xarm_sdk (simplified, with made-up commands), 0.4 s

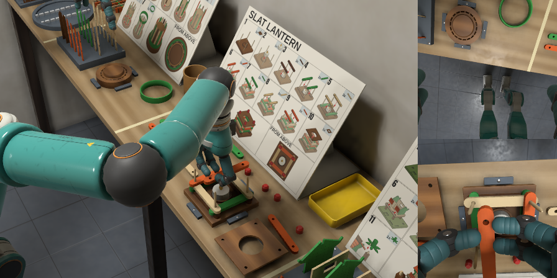R 465 -392 103, 0 0 -100, 12 99 0, 10, tips 0 -15 129, 12 13 131, -12 13 131. L 509 129 263, 0 0 -100, 0 -100 0, 126, tips 0 75 145, 12 -74 147, -12 -74 147. Base. Camera -110 -1078 953, 49 60 -64, 77 -63 0
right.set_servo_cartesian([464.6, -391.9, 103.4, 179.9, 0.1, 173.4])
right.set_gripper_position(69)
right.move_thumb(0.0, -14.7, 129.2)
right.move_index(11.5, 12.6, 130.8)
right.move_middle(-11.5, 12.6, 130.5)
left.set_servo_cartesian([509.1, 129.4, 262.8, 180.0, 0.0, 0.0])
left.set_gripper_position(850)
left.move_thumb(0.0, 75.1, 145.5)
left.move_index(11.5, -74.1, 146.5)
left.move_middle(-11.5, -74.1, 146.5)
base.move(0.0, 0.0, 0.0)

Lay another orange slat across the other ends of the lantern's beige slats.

right.set_servo_cartesian([462.9, -408.4, 97.3, 180.0, 0.1, 172.3])
right.set_gripper_position(0)
right.move_thumb(0.0, -12.1, 127.7)
right.move_index(11.5, 10.5, 129.8)
right.move_middle(-11.5, 10.7, 129.5)
left.set_servo_cartesian([509.0, 129.5, 262.6, 180.0, 0.0, 0.0])
